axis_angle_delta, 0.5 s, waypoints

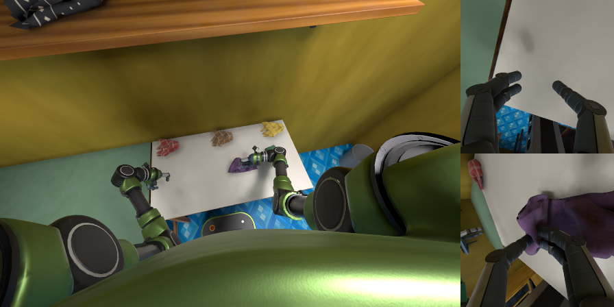R 449 -149 59, 9 73 -68, -8 -67 -73, 1, tips 0 -12 146, 12 7 146, -12 6 147. L 408 319 106, -1 0 -100, 36 -93 0, 50, tips 0 34 145, 12 -33 146, -12 -33 146. Base. Head -11 63. Camera 95 -12 945, 45 -9 -89, -19 -98 0

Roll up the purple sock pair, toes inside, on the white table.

right position: 0.3 -2.0 -1.2; rotation: 0.33 -0.05 0.94 6.4; gripper: 0.0; thumb: 0.0 2.6 -1.5; index: 0.0 -1.7 -0.9; middle: 0.0 -2.1 -1.1
left position: 0.0 0.0 0.0; gripper: 5.0; thumb: 0.0 0.0 0.0; index: 0.0 0.0 0.0; middle: 0.0 0.0 0.0
base: 0.0 0.0 0.0
head: -0.1 0.0
